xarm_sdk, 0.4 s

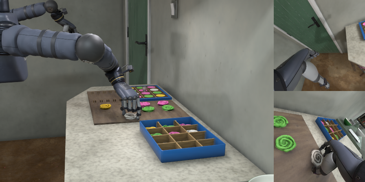R 523 -247 23, 0 0 -100, 45 -89 0, 43, tips 15 7 124, 15 87 125, 6 44 74, -10 40 66, -22 39 59. L 380 479 265, 0 0 -100, -88 -48 0, 96, tips 15 12 123, 21 -106 124, 4 -106 125, -13 -107 122, -28 -104 102. Base. Camera 148 -1454 436, 31 92 -24, 95 -32 0
right.set_servo_cartesian([522.8, -246.6, 23.0, 179.8, -0.2, 26.9])
right.set_gripper_position(384)
right.move_thumb(14.7, 6.8, 123.9)
right.move_index(14.8, 86.7, 125.2)
right.move_middle(6.3, 43.6, 74.0)
right.move_ring(-10.1, 40.2, 66.1)
right.move_little(-21.7, 39.5, 59.1)
left.set_servo_cartesian([380.2, 479.4, 265.3, 179.8, -0.1, -61.4])
left.set_gripper_position(850)
left.move_thumb(15.1, 12.0, 123.1)
left.move_index(21.1, -105.7, 124.2)
left.move_middle(4.0, -106.2, 125.3)
left.move_ring(-12.5, -106.9, 121.5)
left.move_little(-28.1, -104.4, 102.2)
base.move(0.0, 0.0, 0.0)

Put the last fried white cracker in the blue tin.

right.set_servo_cartesian([522.9, -246.6, 22.9, 179.8, -0.2, 26.9])
right.set_gripper_position(307)
right.move_thumb(14.7, 12.8, 123.9)
right.move_index(14.8, 81.7, 125.2)
right.move_middle(6.3, 43.6, 74.1)
right.move_ring(-10.1, 40.2, 66.2)
right.move_little(-21.5, 39.5, 58.8)
left.set_servo_cartesian([380.2, 479.5, 265.3, 179.8, -0.1, -61.4])
